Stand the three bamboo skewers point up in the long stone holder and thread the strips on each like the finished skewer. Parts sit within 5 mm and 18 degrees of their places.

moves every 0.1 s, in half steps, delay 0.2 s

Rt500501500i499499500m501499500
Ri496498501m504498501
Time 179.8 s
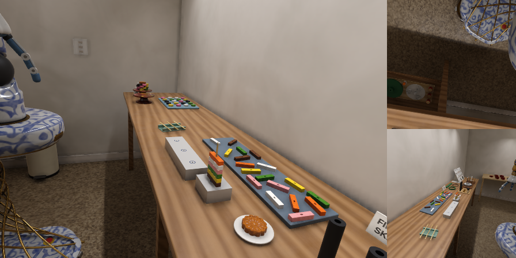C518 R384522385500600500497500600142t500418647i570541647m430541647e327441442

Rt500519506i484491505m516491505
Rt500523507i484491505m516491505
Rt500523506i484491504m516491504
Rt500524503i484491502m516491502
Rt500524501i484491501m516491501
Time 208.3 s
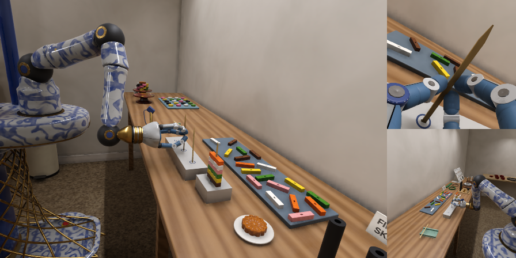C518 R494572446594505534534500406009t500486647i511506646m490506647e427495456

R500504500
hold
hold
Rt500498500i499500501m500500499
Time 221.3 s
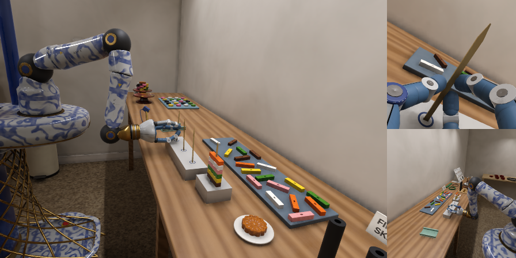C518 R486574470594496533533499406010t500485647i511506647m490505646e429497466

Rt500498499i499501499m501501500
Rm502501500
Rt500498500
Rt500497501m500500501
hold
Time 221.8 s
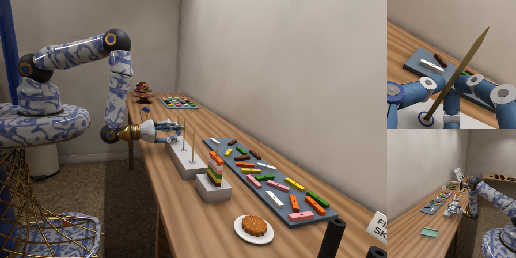C518 R486574470594497533533499406010t500483646i510506646m491506646e429497467

Ri500499500
Rm499500500
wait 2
R483492493t500499500i507505500m492504500
R465482489t500494500i511507500m488506500
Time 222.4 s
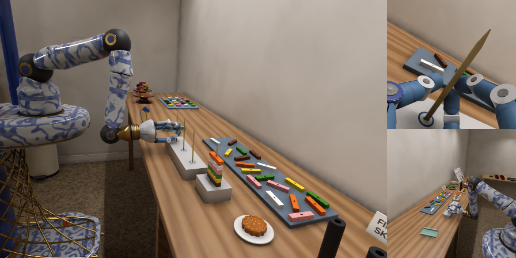C518 R486574470594497533533499406012t500481647i510506646m490506647e429497467

R455458485e486464496
R460432486m494504500e469434489
R479402494496502501500e442392492
R504386505488504508500
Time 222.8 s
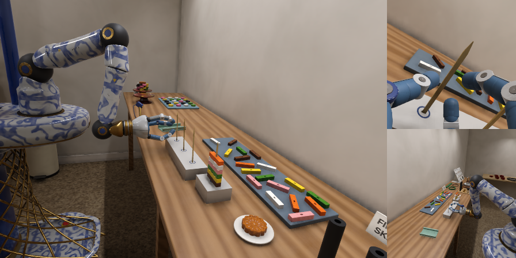C518 R478563466595497532532498405032t500475647i521512646m479512647e426488465

R531394523465508522500i501500500
R552414537444514535500
R559434544437518546500
R557452551439518552500
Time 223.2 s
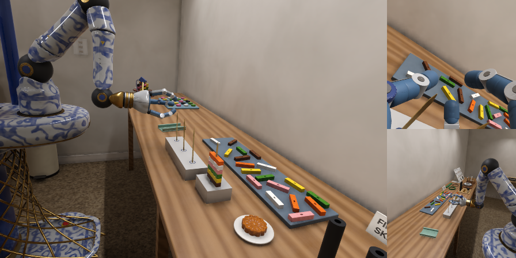C518 R486543472595523522527475407033t500475647i522512646m479513647e401457475

R550466563444516561500
R540478582451512569500
R524486606464504575500
R511494623474494580500
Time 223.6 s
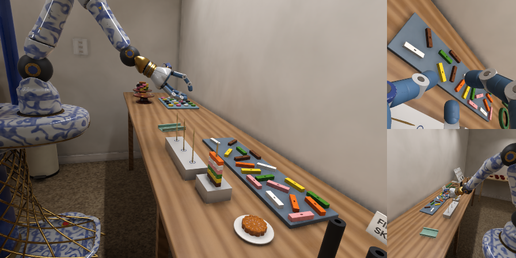C518 R495538483579561498533455417034t500475647i522512646m479513647e382448487

R494506622484484579500
R478520617493474576500
R470528607502470569500
R471530590506470557500
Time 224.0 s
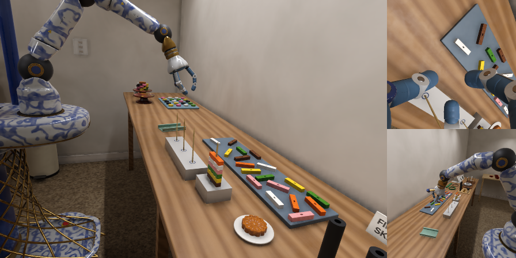C518 R492540508534594493564471429034t500475647i522512646m479513647e394456496

R478526566506476544500
R485520545506484530500
R493514523503492516500
R498506507
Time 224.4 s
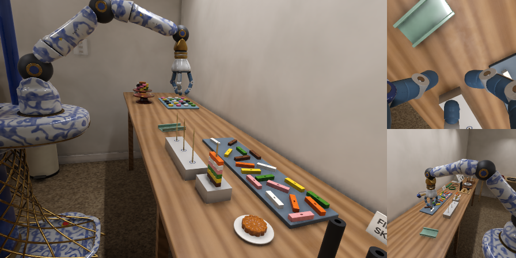C518 R486545524501600500581499441034t500475647i522512646m479513647e407468500

hold
hold
hold
hold
R501500502
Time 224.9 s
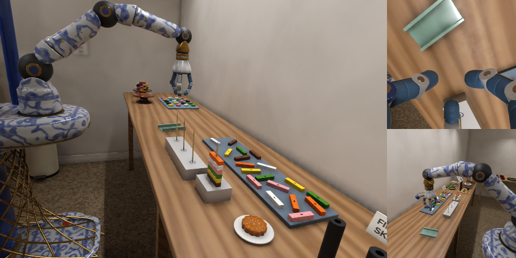C518 R485546525500600500581500442034t500475647i522512646m479513647e408470500

hold
hold
R500500500
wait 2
B502496500
B506488500
B511478500
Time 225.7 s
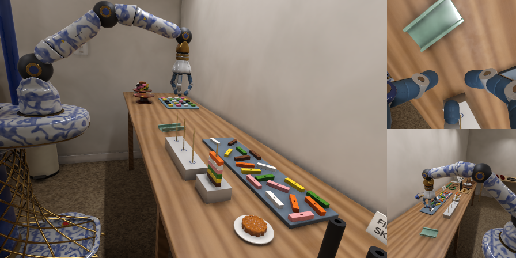C518 R486546525500600500581499442034t500475647i522512646m479513647e409470500

B515469500
B519461500
B523454500
B527448500
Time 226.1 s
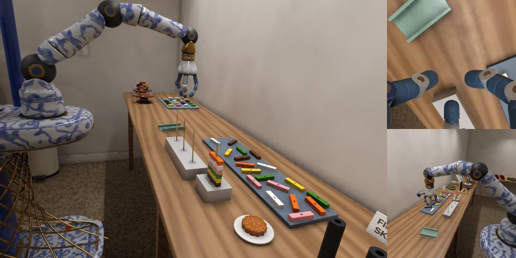C518 R496546515501600500581499442034t500475647i522512646m479513647e419470490

B529444500
B530441500
B530440500
B529441500
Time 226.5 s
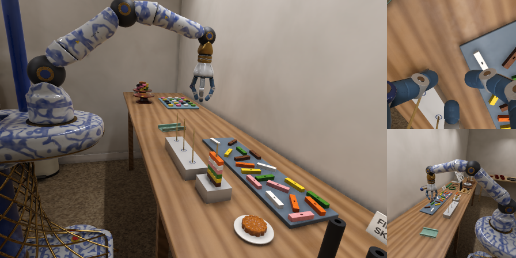C518 R515546496500600500581500442034t500475647i522512646m479513647e438470471

R500500500 B528443500
B526447500
B524452500
B520460500
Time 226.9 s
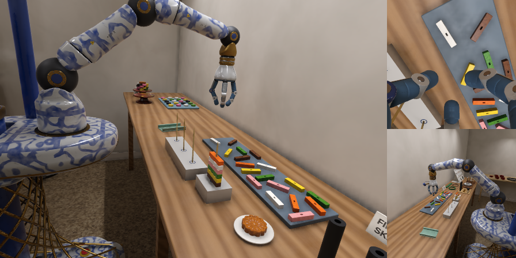C518 R535546477500600500581500442034t500475647i522512646m479513647e458470452

B516468500
B512478501
B507487500
hold
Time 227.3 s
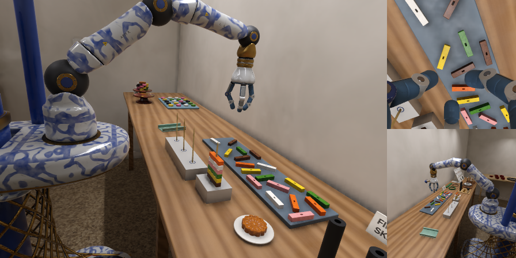C518 R547546465500600500581500442034t500475647i522512646m479513647e470470441

hold
hold
hold
hold
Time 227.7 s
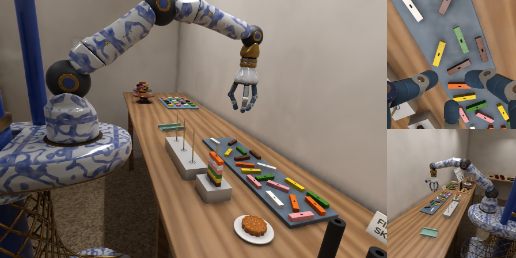C518 R547546465500600500581500442034t500475647i522512646m479513647e471470440

hold
R501514510
R501532523
R503554541
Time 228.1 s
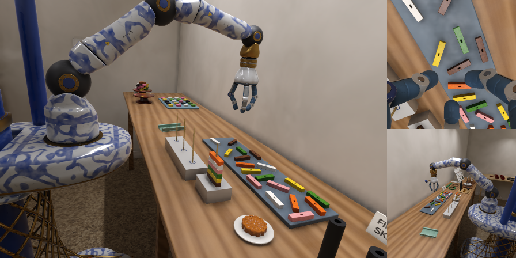C518 R548547465500600500581500442034t500475647i522512646m479513647e471471440

R505570553
R505584559
R504590564
R506584561
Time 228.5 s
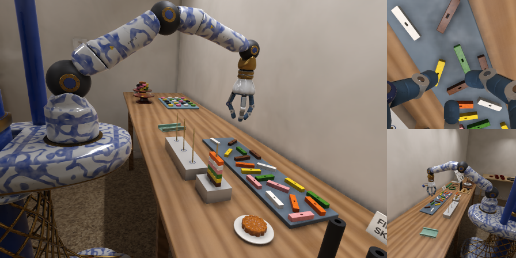C518 R548562476500600500581500442034t500475647i522512646m479513647e475479446

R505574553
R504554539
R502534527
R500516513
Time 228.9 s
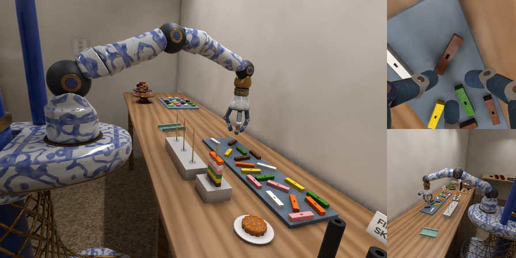C518 R549578487500600499581500442034t500475647i522512646m479513647e479492453

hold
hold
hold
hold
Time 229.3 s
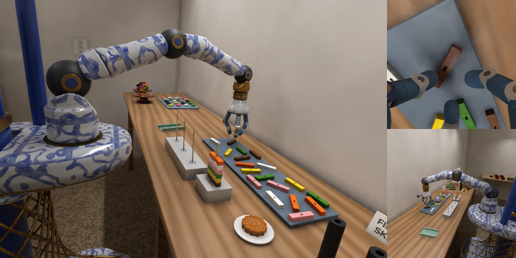C518 R549580489500600500581500442034t500475647i522512646m479513647e479494454

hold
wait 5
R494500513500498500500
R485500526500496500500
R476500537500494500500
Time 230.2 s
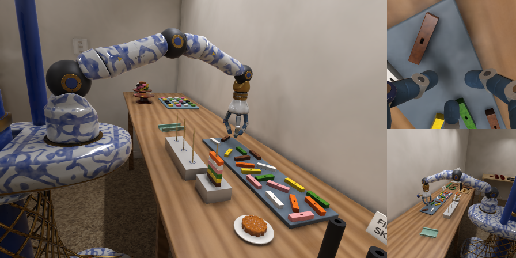C518 R549580489500600500581500442034t500475647i522512646m479513647e479494454

R472498543500494500500
R476498537500494500500
R484500528
R492500513501498502500
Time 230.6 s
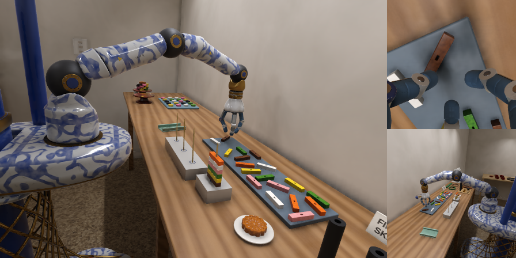C518 R544580497500600500584500445034t500475647i522512646m479513647e476493458

R497500503
hold
hold
R500512500
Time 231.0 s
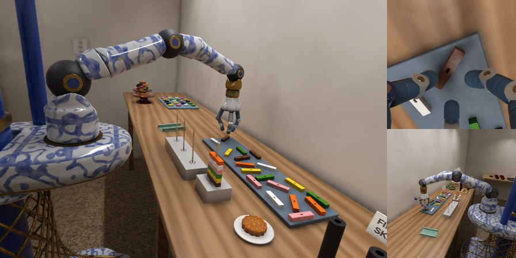C518 R543580500500600500584500446034t500475647i522512646m479513647e476494459

R502526499
R503534501
R503534501
R500530500
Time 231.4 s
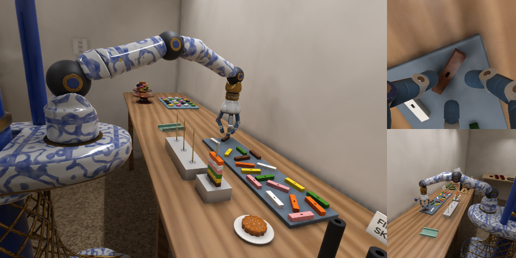C518 R543585500499600500584501446034t500475647i522512646m479513647e477497460

R499524498
R500514500499498498500
hold
hold
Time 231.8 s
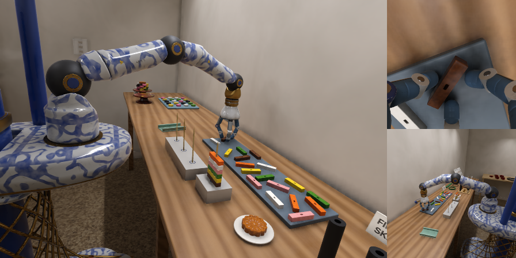C518 R543590500500600500585500447034t500475647i522512646m479513647e478499460

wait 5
Rt500506500i496498500m504497500
hold
Rt500506500i496498500m505497500
Ri496498500m504498500
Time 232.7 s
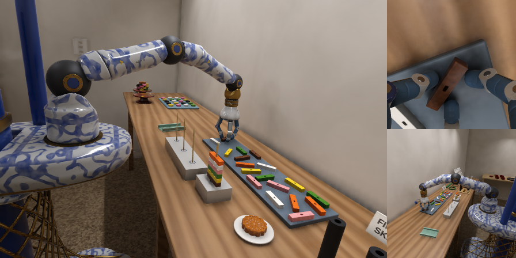C518 R543590500500600500585500447029t500478647i520512646m480512647e477499460

Rt500503499i497498499m503498499
Rt500503498i497498498m504498498
R497486499t500505498i496497498m505497498
R497466499m504497498
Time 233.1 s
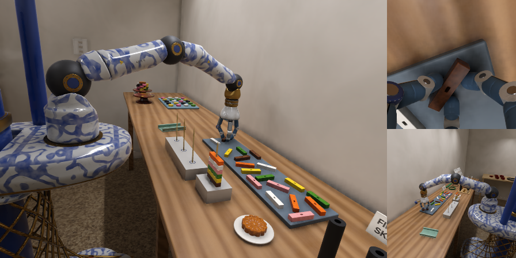C518 R543590500500600500585500447022t500481647i517510646m484510647e477499460

R482444489501490502500m503497499
R456426476501476502500m502497499
R435414462501466502500
R422412454501458502500
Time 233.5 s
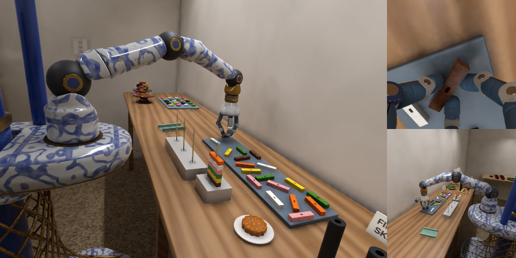C518 R540581499500600500588500452020t500482647i516510646m485510646e473487458

R414414450501454502500
R412414449499452503500
R409422448499452503500
R404434445499450503500
